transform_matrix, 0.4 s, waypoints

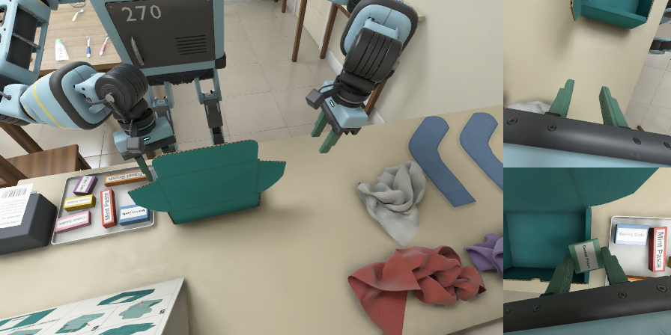R 474 -70 126, 25 7 -96, 25 -97 0, 43. L 518 305 193, -2 -17 -99, -100 1 2, 40. Base. Camera 869 43 627, -57 16 -80, 24 97 2
right matrix: 0.934 0.252 0.253 0.474 0.242 -0.968 0.070 -0.070 0.262 -0.004 -0.965 0.126; gripper: 0.043
left matrix: -0.007 -1.000 -0.023 0.518 -0.985 0.010 -0.169 0.305 0.170 0.022 -0.985 0.193; gripper: 0.040
base: 0.000 0.000 0.000

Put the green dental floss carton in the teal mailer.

right matrix: 0.964 -0.003 0.267 0.510 -0.005 -1.000 0.006 0.034 0.267 -0.007 -0.964 0.114; gripper: 0.040
left matrix: -0.007 -1.000 -0.022 0.518 -0.985 0.010 -0.170 0.305 0.170 0.021 -0.985 0.194
